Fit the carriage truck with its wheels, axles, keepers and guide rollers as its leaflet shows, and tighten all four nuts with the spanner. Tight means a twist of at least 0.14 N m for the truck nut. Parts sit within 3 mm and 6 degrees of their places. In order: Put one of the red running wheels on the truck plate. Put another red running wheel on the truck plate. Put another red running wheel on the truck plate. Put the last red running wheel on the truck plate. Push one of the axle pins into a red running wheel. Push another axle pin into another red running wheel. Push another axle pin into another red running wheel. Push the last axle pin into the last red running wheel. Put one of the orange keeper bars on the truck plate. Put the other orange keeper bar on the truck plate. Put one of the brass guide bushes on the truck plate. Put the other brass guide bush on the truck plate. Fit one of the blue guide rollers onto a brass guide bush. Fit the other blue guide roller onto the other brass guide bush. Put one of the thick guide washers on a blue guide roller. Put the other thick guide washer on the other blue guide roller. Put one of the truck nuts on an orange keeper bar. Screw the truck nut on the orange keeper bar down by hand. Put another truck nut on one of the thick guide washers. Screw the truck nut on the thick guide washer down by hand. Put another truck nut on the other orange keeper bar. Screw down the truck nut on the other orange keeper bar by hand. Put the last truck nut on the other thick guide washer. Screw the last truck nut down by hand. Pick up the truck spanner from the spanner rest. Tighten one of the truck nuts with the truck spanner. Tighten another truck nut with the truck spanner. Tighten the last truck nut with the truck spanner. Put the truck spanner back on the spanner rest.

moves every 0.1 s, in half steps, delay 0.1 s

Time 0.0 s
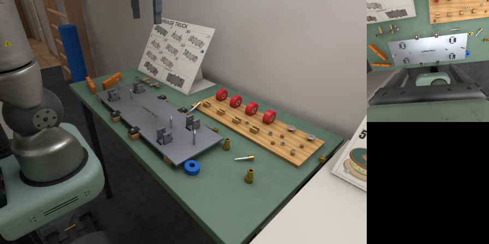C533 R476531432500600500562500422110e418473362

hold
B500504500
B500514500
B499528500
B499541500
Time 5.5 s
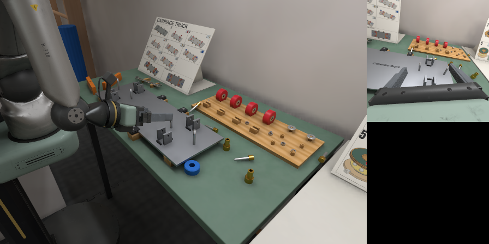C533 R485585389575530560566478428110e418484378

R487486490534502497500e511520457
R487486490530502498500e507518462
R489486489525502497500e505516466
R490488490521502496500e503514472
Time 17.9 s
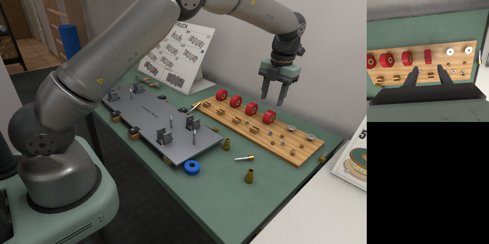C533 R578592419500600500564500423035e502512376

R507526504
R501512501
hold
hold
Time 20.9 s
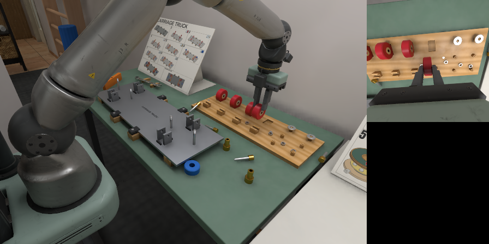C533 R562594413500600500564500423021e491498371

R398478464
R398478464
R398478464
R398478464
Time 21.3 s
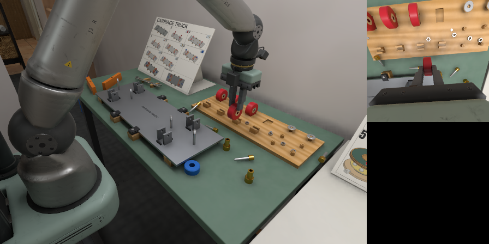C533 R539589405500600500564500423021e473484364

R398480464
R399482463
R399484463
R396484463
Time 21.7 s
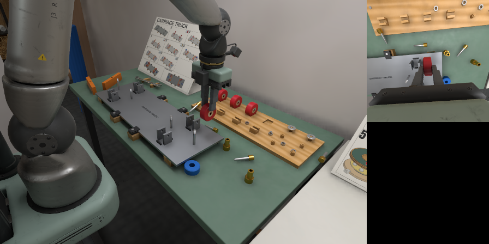C533 R517585396501600500564500423021e453476355

R396486463
R401488464
R415494470
R433502477
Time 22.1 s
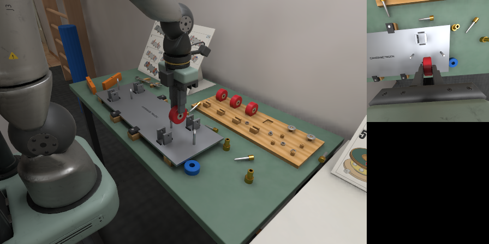C533 R495583388501600500564500423021e433473346

R462514488
R483522495
R494516500
hold
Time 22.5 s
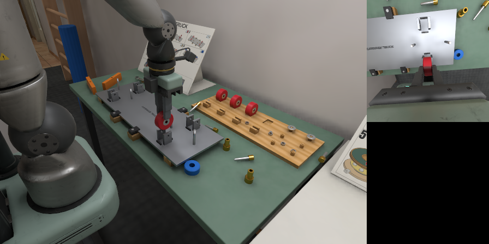C533 R489587386500600500564500423021e430473345

hold
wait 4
R500504500
R499508499
R499514499
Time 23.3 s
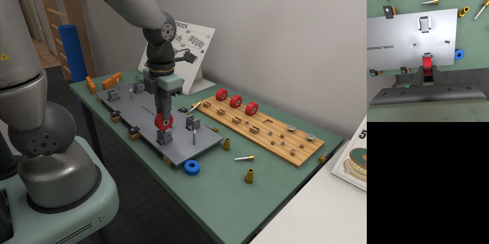C533 R489587387500600500564500423021e431473345

R500516500
R500512500
hold
hold
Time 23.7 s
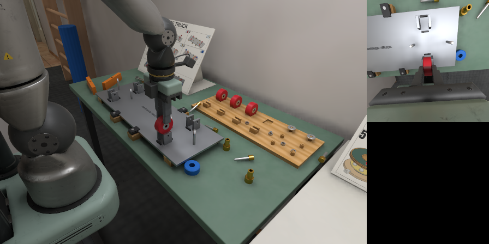C533 R489590386500600500564500423021e432473346

hold
R500508500
R500518500
R501526501
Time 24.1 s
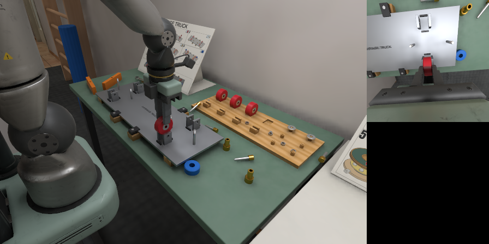C533 R489591386500600500564500423021e434473347

R501528501
R500524500
R499520499
R500512500
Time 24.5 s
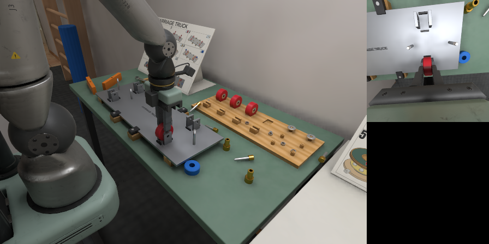C533 R489597386500600500564500423021e439474349

hold
hold
hold
R500500500500500500510
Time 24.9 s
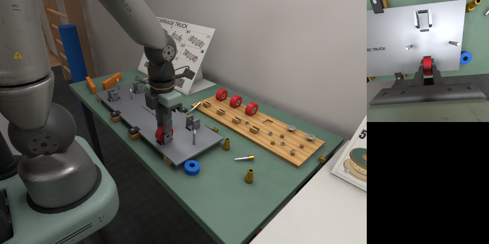C533 R489598387500600500564500423021e439474350

R500500500500500500509
hold
hold
hold
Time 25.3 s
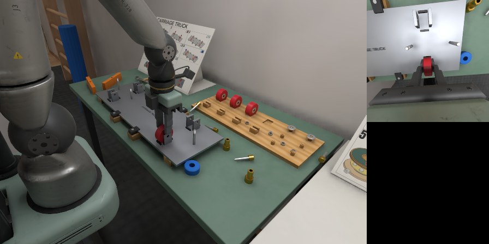C533 R489598387500600500564500423030e439474350

hold
R501484501
R506470503
R518468510
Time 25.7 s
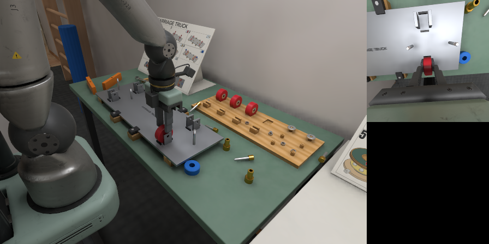C533 R490595387500600500564500423030e437473349

R536474521
R558486535
R577494544500500500505
R587500551
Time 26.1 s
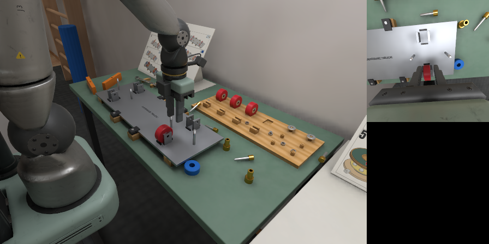C533 R502591394500600500564500423035e446475353

R588500553
R592500554
R591500553
R590500554
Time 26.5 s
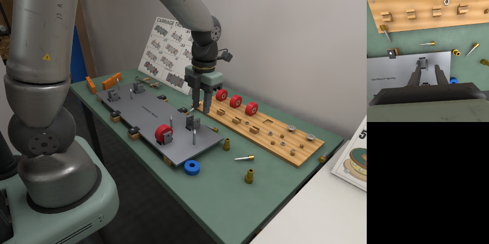C533 R522591406499600500564500423035e463480362

R590498554
R590498554
R590500554
R592500554
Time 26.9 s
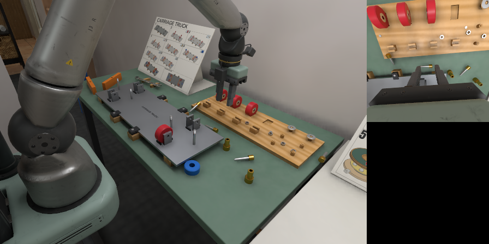C533 R542590419499600500564500423035e479489371

R591500553
R587500551
R581502549
R564510538
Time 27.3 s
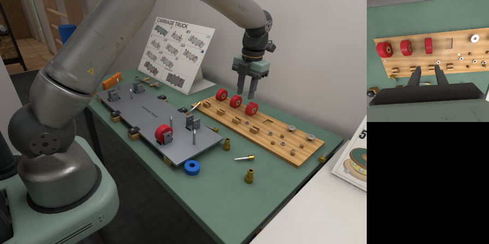C533 R562590430499600500564500423035e493503380

R543522525
R523528514
R509528506
R501518501
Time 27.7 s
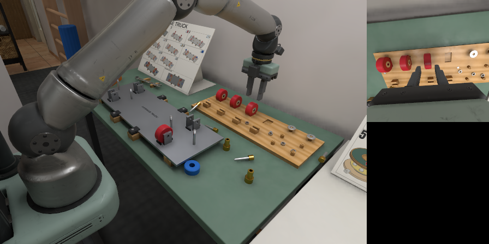C533 R568596434499600500564500423035e498511383

hold
hold
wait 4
R500508500
R500516500
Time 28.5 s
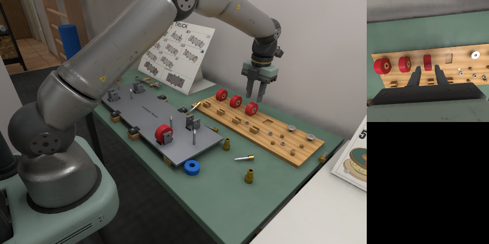C533 R568597434500600500564500423035e498511383

R500522500
R500524500
R500522500
R500518500
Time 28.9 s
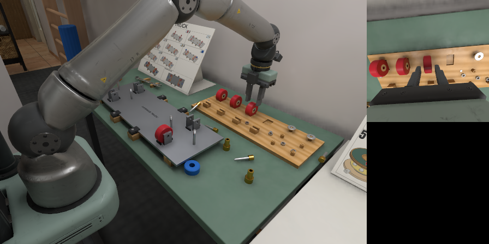C533 R568602434500600500564500423035e499513384

hold
R501502501
R500500500500500500477
R500500500
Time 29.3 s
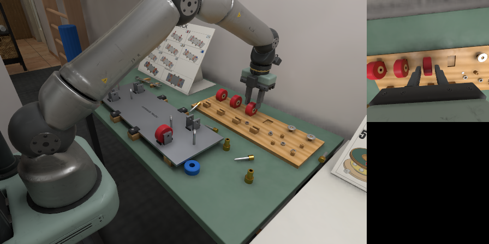C533 R568604434500600500564500423035e499513384

hold
hold
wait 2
R500488500
R499476499
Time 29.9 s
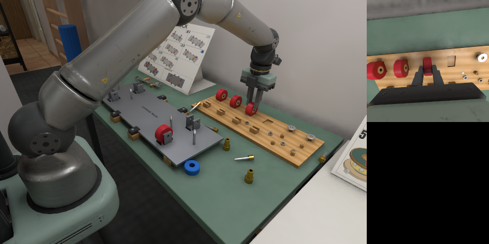C533 R568603434500600500564500423021e499513384

R490470496
R479470490
R455472478
R433474465
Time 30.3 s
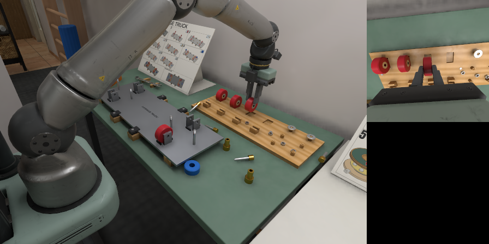C533 R564597432500600500564500423021e494506381

R419474457e444430460
R415476456e439434457
R410476454e433438460
R409474456e430444460
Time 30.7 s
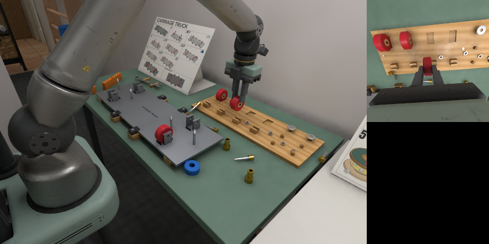C533 R546592423500600500564500423021e480490372

R412474456
R412476456
R412476456
R416476457
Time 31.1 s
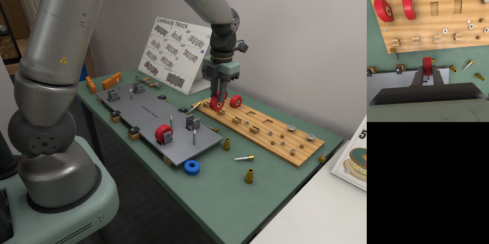C533 R526586412500600500564500423021e463480363

R432486467
R449498475
R470510485
R487518493
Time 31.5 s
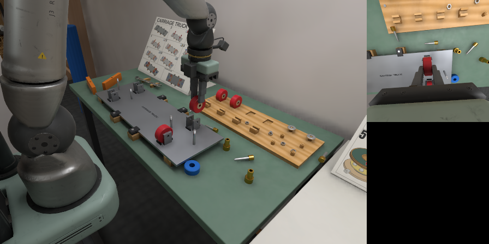C533 R513584405500600500564500423021e453476358

R497514500
R500504500
hold
hold
